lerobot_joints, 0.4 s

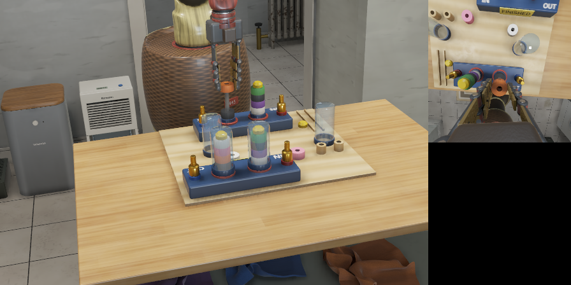R joints 26 0 35 103 -2 41 -6, 445 -232 167, 0 -1 -100, -31 -95 1, 38. Torso joints 291. Base. Camera 1724 -1244 769, -72 54 -44, 62 78 -6
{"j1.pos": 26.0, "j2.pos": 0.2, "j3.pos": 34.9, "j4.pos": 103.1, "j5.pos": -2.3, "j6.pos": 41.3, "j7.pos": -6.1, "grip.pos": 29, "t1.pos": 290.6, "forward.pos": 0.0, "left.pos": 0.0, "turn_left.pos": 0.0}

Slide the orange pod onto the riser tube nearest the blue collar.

{"j1.pos": 26.0, "j2.pos": 1.1, "j3.pos": 35.6, "j4.pos": 103.0, "j5.pos": -2.3, "j6.pos": 39.9, "j7.pos": -6.1, "grip.pos": 27, "t1.pos": 290.6, "forward.pos": 0.1, "left.pos": 0.0, "turn_left.pos": 0.0}
